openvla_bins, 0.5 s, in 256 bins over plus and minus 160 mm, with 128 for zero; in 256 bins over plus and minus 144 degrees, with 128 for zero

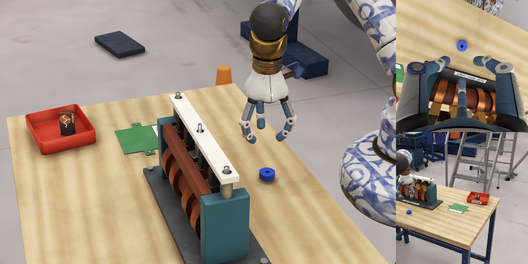R 143 -1 1413, 2 86 52, 13 51 -85, 51, tips 0 -34 146, 29 17 146, -29 17 146. Camera 832, -1 -87 -50

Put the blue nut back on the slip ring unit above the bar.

137 161 154 127 115 121 93 128 128 128 128 128 128 128 128 128
